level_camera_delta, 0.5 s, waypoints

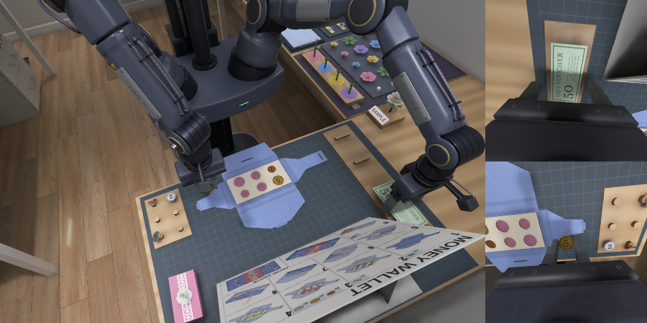R -136 641 360, 0 100 0, -93 0 -37, 30. L 364 655 309, 0 100 0, -93 0 -36, 85. Base. Camera 694, -5 82 56, 100 7 0

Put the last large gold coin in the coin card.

R579521540500500500496 L500500500 B500500500
